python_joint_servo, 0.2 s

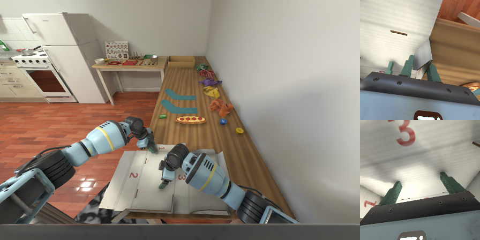R joints 43 2 -55 85 39 -82 -31, 391 87 18, 2 39 -92, -100 4 0, 100. L joints 69 28 -70 68 79 -72 -60, 537 154 44, 0 -33 -95, 100 -5 1, 32. Torso joints 505. Base. Head 0 41. Camera 112 -1 638, 75 0 -66, 0 -100 0
right.servo_j([0.743, 0.035, -0.957, 1.480, 0.683, -1.435, -0.547])
right.gripper.move(0.100)
left.servo_j([1.199, 0.489, -1.230, 1.187, 1.378, -1.253, -1.041])
left.gripper.move(0.032)
torso.move(0.505)
base.move(0.000, 0.000, 0.000)
head.move(-0.001, 0.720)

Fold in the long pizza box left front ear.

right.servo_j([0.739, 0.032, -0.967, 1.447, 0.669, -1.412, -0.559])
left.servo_j([1.201, 0.510, -1.230, 1.289, 1.332, -1.231, -0.951])
left.gripper.move(0.045)
torso.move(0.504)
head.move(-0.002, 0.722)
